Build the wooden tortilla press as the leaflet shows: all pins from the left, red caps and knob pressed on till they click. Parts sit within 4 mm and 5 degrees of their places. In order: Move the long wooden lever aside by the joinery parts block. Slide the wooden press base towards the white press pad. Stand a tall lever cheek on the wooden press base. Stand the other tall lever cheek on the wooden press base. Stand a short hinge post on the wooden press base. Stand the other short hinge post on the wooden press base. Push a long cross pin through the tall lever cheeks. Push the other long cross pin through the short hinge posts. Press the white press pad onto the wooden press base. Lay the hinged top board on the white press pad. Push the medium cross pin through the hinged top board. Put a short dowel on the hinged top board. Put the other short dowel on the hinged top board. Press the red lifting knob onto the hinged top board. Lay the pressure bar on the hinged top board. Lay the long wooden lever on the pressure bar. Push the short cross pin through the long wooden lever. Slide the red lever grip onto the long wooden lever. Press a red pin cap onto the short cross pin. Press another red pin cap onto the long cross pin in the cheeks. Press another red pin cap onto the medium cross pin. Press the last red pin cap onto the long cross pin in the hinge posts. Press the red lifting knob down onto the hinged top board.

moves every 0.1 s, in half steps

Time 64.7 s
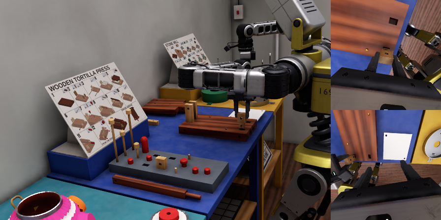C519 R584606646500600500522500597079e650555673 L570638601499600499589501454035e514577556

L500512500
L500510500
L500510500
L500512500
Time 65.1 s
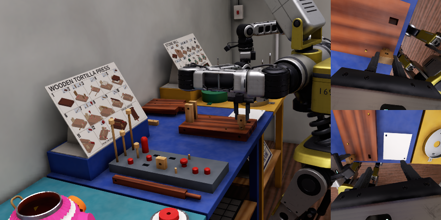C519 R584606646500600500522500597079e650555673 L570640601499600499589501454035e515578556

L500512500500500500500
L500512500
L500512500
L500512500
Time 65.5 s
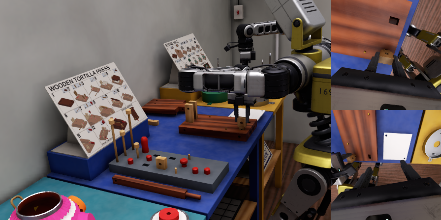C519 R584606646500600500522500597079e650555673 L570642601499600499589501454035e515580556

L498510500
L498510500
L500512500
L500512500
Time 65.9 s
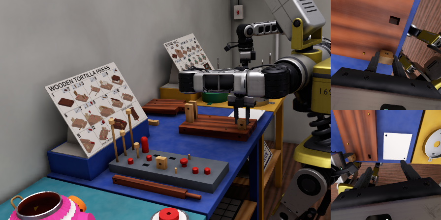C519 R584606646500600500522500597079e650555673 L570645601499600499589500454035e515581556

L500508500
hold
hold
L500502500500500500513
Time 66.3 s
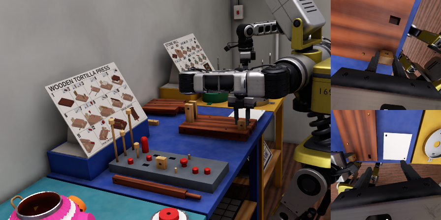C519 R584606646500600500522500597079e650555673 L570646601499600499589500454037e515581556

hold
hold
hold
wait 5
R515500521502500510500 L498470500500500500518
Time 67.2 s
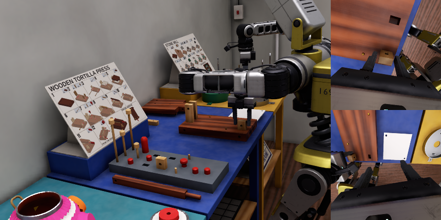C519 R584606646499600500522500597079e650555673 L570646601499600499589500454050e515582556

R533500544505500521500 L495444497
R552498566508500533500 L482438484
R559498576509500539500 L461448464
R551498566508500535500 L434466446
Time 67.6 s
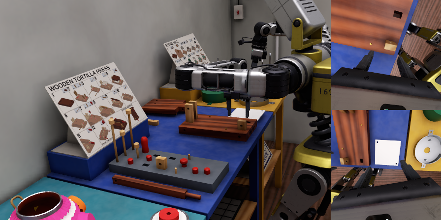C519 R595606660474596506523500597079e675563673 L563633596499600500589501454066e512575550

R536498547506500523500 L416486431e467490385
R516498525503500512500 L408494425e473494367
L408496423e486498363
L408496423e501502366
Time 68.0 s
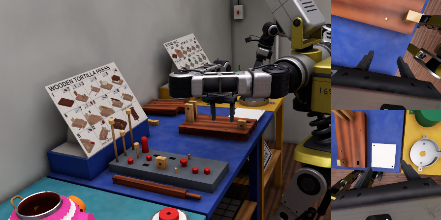C519 R598606665467594508522500598079e687568670 L546632582499600500589500454066e506574522

R500498500e500496500 L408496425e512504370
L410496425500502500500e524506377
L408496425
L408498423
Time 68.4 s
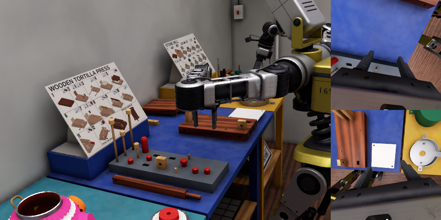C519 R598606665467594508522500597079e687567670 L524631563500600500588500453066e511575495

L408496425498500500500
R500500500 L408494425
L408494425
L408496425
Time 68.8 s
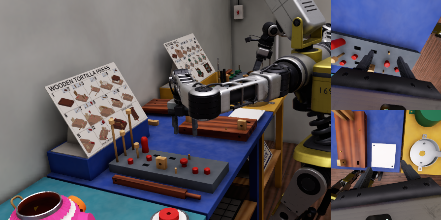C519 R598606665467594508522500597079e687567670 L504630547500600500588500453066e520577478

L408496425
L408500425
L413506428
L438520447
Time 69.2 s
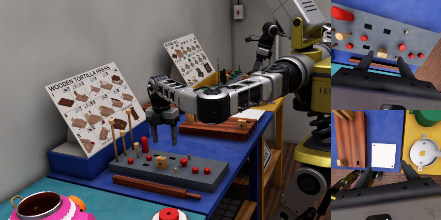C519 R598606665467594508522500597079e687567670 L486631531500600500588500453066e525578472

L464530471
L485522489
hold
L498500500
hold
